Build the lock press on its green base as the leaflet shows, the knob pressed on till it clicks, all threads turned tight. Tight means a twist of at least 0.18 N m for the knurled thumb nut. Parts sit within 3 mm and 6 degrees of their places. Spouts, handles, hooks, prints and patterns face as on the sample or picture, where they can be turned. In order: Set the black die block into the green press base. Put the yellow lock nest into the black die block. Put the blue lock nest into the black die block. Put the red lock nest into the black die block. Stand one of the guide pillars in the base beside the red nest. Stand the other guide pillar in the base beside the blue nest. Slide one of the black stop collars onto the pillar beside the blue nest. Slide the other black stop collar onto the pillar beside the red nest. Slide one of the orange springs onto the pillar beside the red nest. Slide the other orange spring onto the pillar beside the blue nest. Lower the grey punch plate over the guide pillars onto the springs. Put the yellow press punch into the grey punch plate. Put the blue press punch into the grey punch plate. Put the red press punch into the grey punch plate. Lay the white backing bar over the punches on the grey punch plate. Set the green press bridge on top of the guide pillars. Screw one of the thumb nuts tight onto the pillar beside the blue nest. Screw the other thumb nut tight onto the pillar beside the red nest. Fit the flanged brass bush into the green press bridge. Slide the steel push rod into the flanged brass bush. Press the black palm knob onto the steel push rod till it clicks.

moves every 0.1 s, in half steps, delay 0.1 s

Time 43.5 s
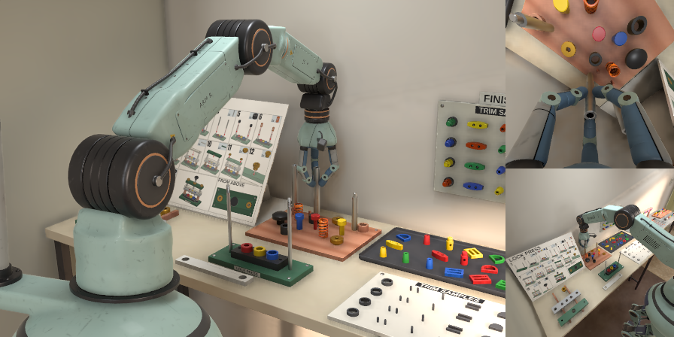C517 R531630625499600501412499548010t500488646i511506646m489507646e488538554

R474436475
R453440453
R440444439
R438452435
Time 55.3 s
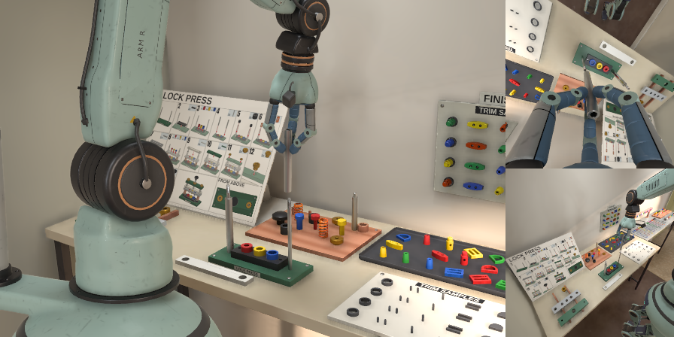C517 R510587551489599508425486565010t500488646i512507646m489507646e457484497

hold
hold
R502502500500502496500
R500506498501502494500
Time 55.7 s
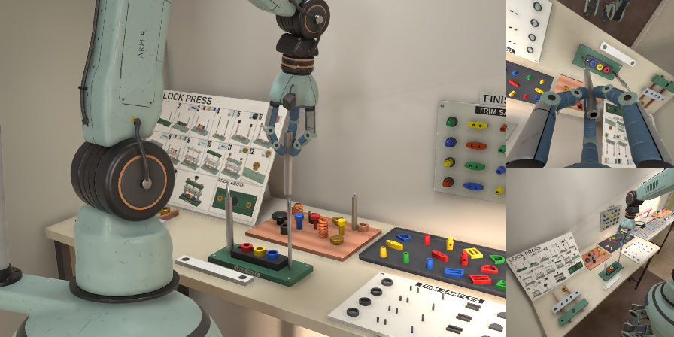C517 R510587551489599508425487565010t500488646i512507646m489507646e457484498

R500508498
R500508500
R500508500
R500508500
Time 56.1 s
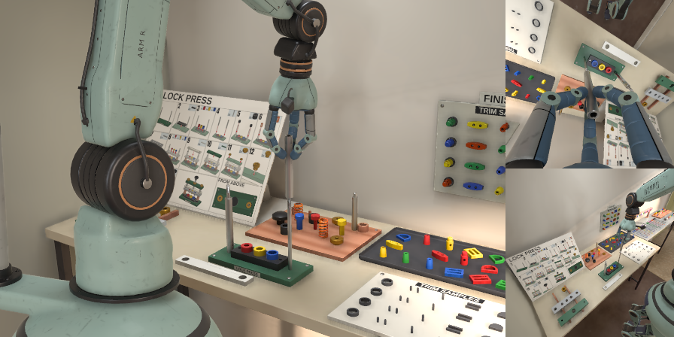C517 R510589550491599508425488565010t500488646i512507646m489507646e457484498

R500506500
hold
hold
R500494500
R500486500
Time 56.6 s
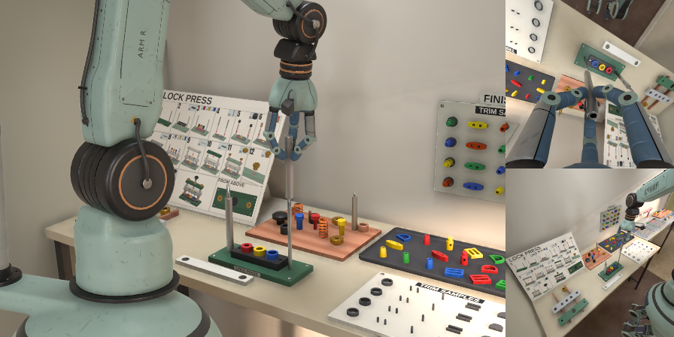C517 R510590550492599508425488565009t500489645i512507646m489507646e457484498

R500488500
hold
hold
hold
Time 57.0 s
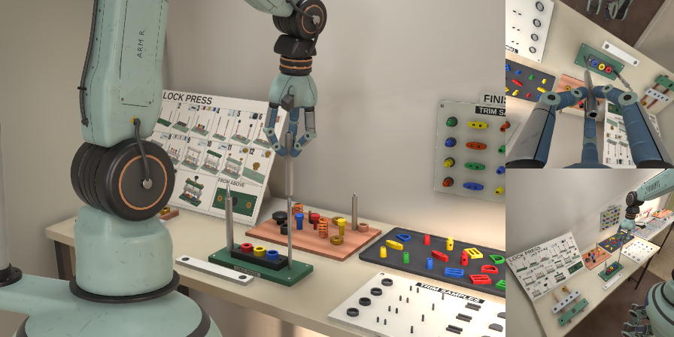C517 R510588550492599508425488565009t500488646i512507646m489507646e456484497

R500502500498498500500
R498504500496498500500
R498506500
R500508500
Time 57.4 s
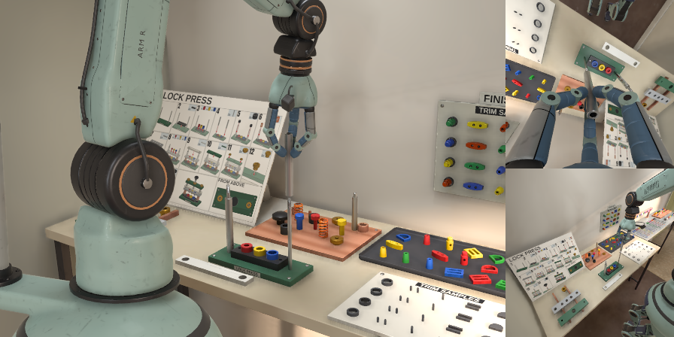C517 R510588550492599506424489565009t500488646i512507646m489507646e457484498

R500510500
R500510500
hold
hold
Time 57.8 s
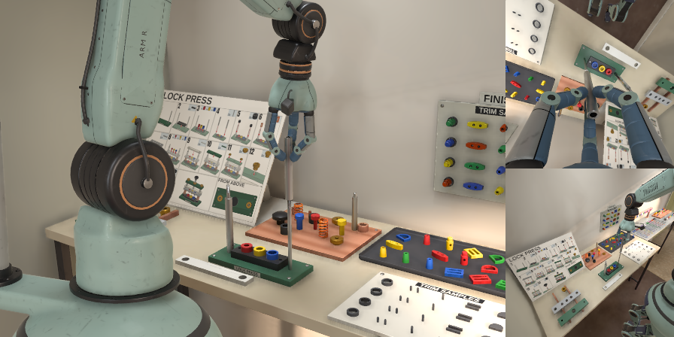C517 R510590550492599506424490565009t500488646i512507646m489507646e457484498

hold
R500510500t500518489i476487483m524487483
R500522500t500527482i466482471m533481471
R500534500t500527481i466481469m534481470
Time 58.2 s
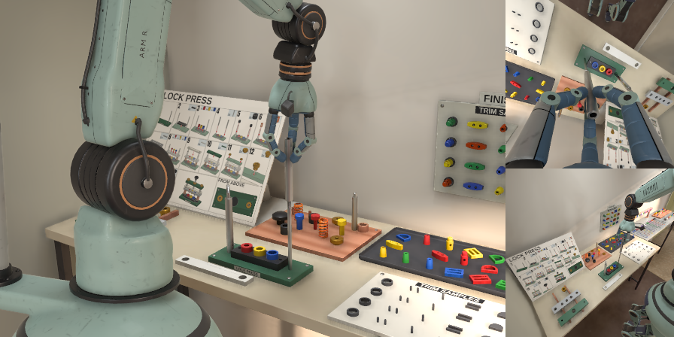C517 R510591550492599506424490565009t500489645i512507646m489507646e458484499

R500542500
R500550500
R500554500i467480470m533480470
R498566500
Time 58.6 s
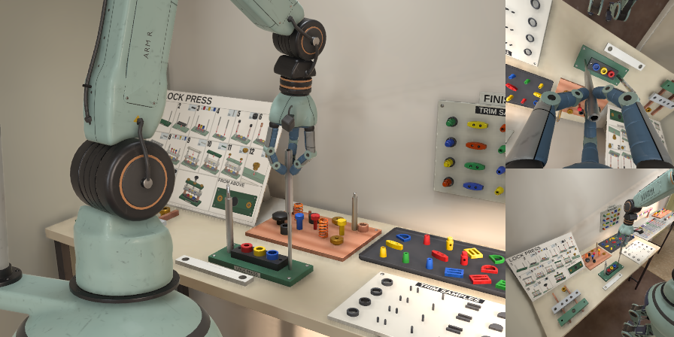C517 R510598550492599506424490565008t500490644i511507645m489507645e461485501

R498568500
R500568500
R498568500
R498568502
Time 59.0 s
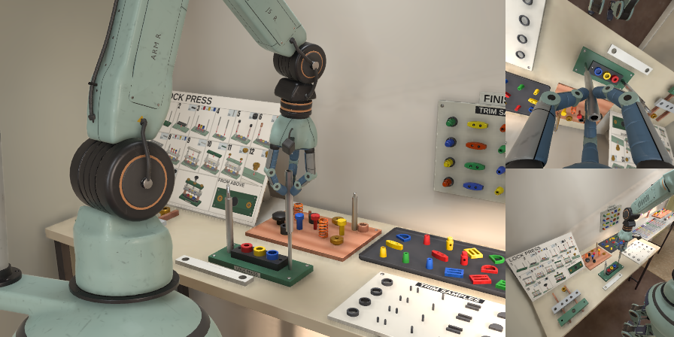C517 R510609550492599506424490565008t500490644i511507645m490507645e466488506

R500568502
R500568502
R498566502
R498562502
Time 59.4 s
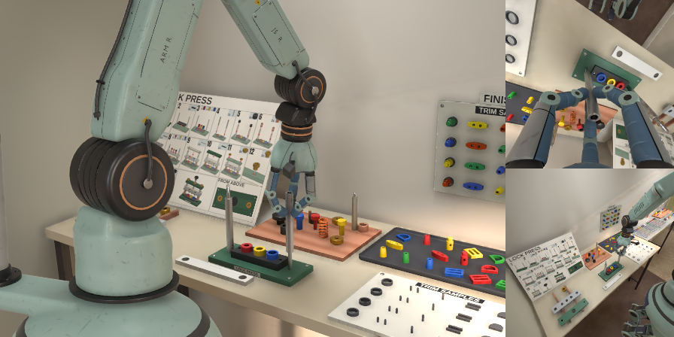C517 R510620550492599506425490565008t500490644i512507645m490507645e472491511

R498554502
R498542502
R498532502
R500524502
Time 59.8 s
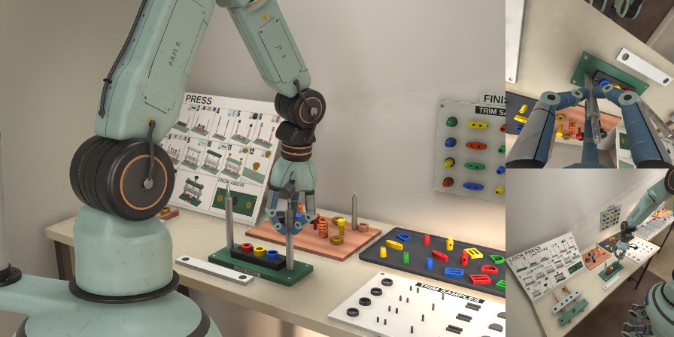C517 R510628550492600506425490565008t500490644i512506645m490507645e476494516

hold
hold
R498512502t500514492i481489488m518488488
R498504502t500499500i499500500m501500500
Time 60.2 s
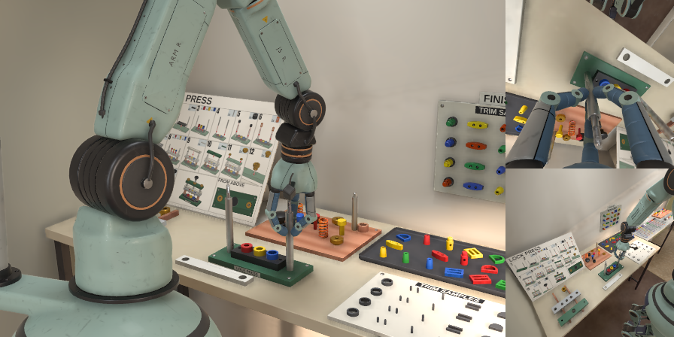C517 R510629550492600506425490565008t500490644i512507645m490507644e477495516

R498504502t500498500i501501500m499501500
R500500502t500498500i501501500m499501500
R500478500
R500454500
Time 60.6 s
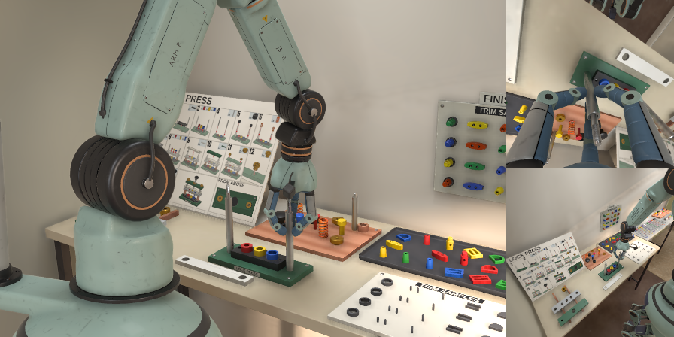C517 R510628550492600506425490565013t500486645i514508645m488509645e476494515

R498444500t500501499
R498450498
R500470500
R500490500
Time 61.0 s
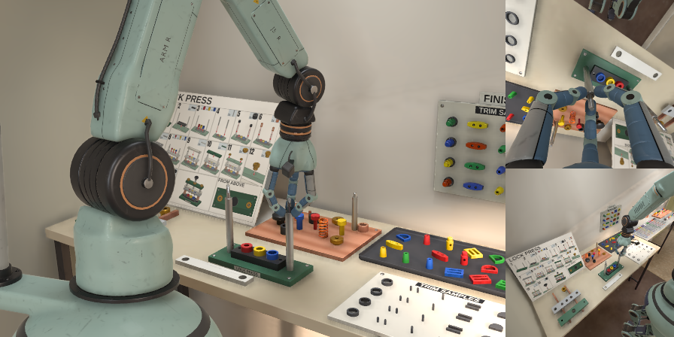C517 R510618550492600506425490565014t500486644i514508645m488509645e470490510

Rt500498501i501500500m498500500
Rt500496502i502501501m497500501
R502496500t500490502i507504501m492503501
R502472504t500487502i509506501m490505501
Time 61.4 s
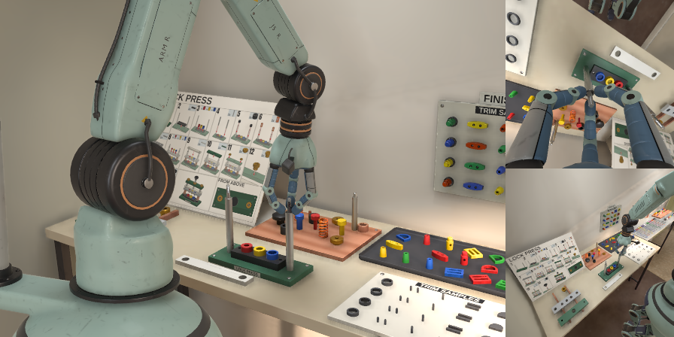C517 R510617550492599506425490565017t500484645i515509646m486509645e470490509

R503454512498502500500m491505501
R512468541498506498500i505503500
R522494577498510498500
R528522593496510498500
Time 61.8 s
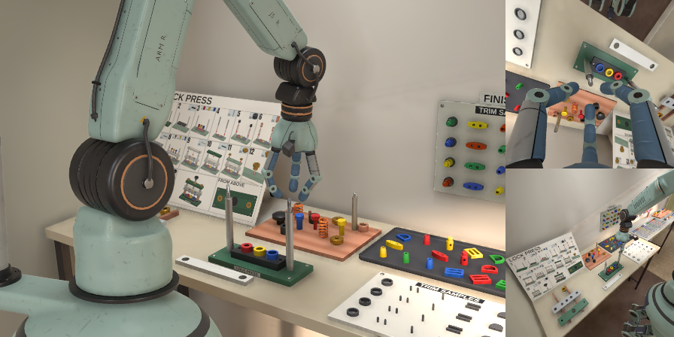C517 R512610556493600505427491567038t500473647i523514646m477514647e468489508

R528538593496512498500
R528544593498512498500
R526546593498512496500
R528546595498512496500
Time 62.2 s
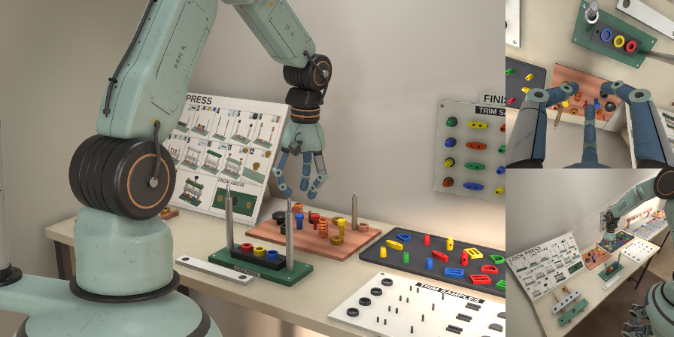C517 R518618577494600502432494574039t500472647i524514646m476514647e476498523

R528546595500512496500
R528546593500512496500
R528546593498512496500
R529550591498512496500
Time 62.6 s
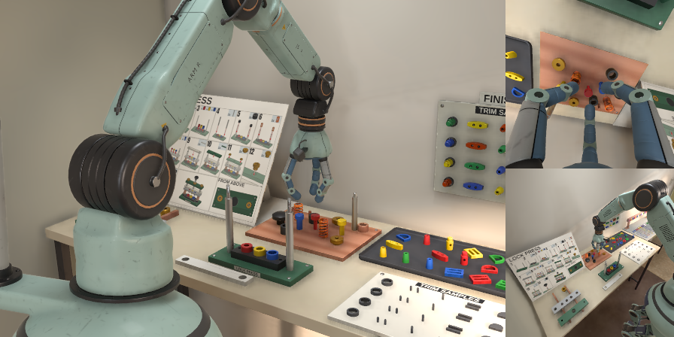C517 R524628597497600501439498579039t500472647i524514646m476514647e483512538

R525554585500512496500
R516552556
R509550529502504498500
R503530508
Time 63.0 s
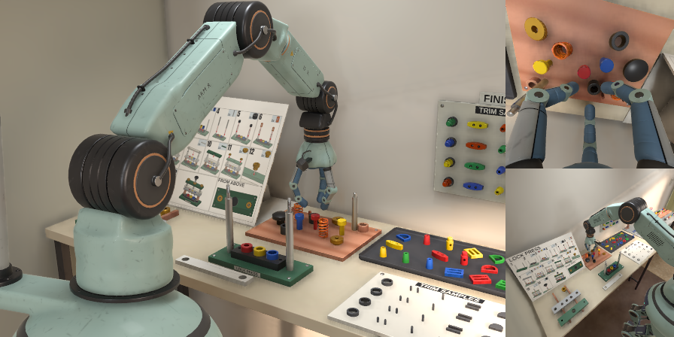C517 R529639612499600500445500583039t500472647i524514646m476514647e488530550

hold
R500500500
hold
R500504500
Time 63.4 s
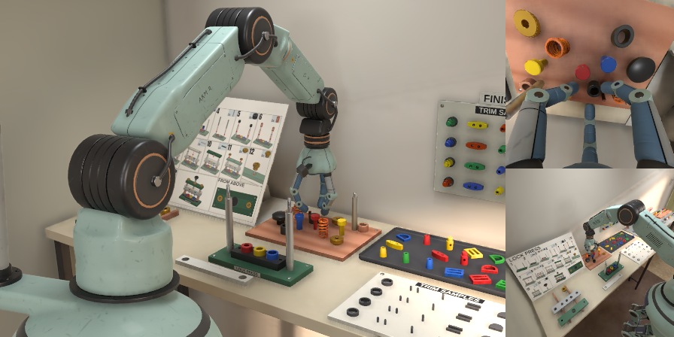C517 R529642613499600501445499584039t500472647i524514646m476514647e489533551

R500522500
R500540500
R500532500498498500500
hold
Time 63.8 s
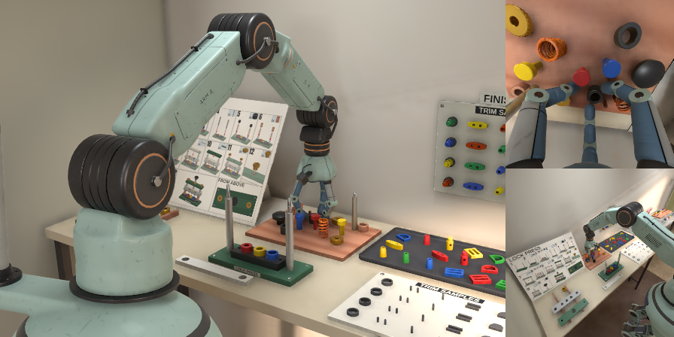C517 R529646613499600500445499584039t500472647i524514646m476514647e490535552

hold
hold
Rt500503501i498498501m502498501
hold
Rt500503501i498498501
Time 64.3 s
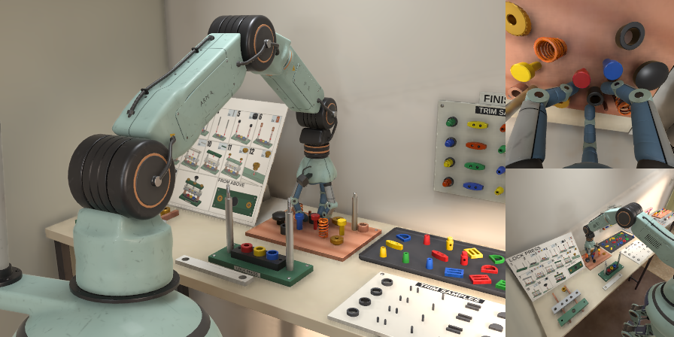C517 R529647613499600500444500583039t500473647i524514647m476514647e490536552

Rt500504500i497498500m504498500
Rt500505500i496498500m504498500
Rt500505499m504498499
Rt500506499i496498499m505498498
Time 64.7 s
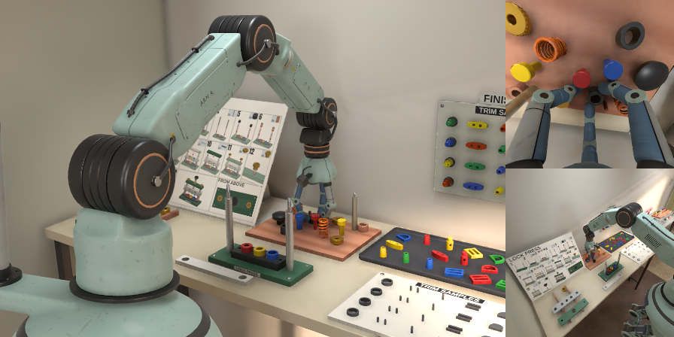C517 R529647613499600500444500583030t500478648i521512647m480511648e490536552

Rt500505499i495498499m506497498
Ri494498499m506498498
Ri493499498m507499498
Ri492500498
